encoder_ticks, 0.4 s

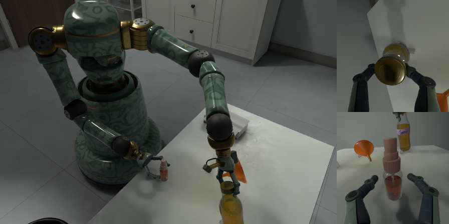R joints 38 -7 -45 70 60 -7 36, 494 186 41, 64 76 -14, 76 -64 0, 45, tips 0 -29 96, 0 28 97. L joints 107 44 -94 54 77 -48 37, 673 337 158, 56 9 -82, -77 -32 -56, 27, tips 0 19 96, 0 -19 96. Torso joints 14. Camera 1008 124 730, -76 12 -64, 16 99 0
2475,1969,1539,2847,2727,1973,2452,45,0,-29,96,0,28,97,3260,2551,974,2665,2925,1497,2465,27,0,19,96,0,-19,96,14

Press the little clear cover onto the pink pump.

2475,1969,1539,2847,2727,1973,2452,46,0,-29,96,0,28,97,3264,2553,974,2672,2925,1487,2468,12,0,-9,82,0,20,65,14
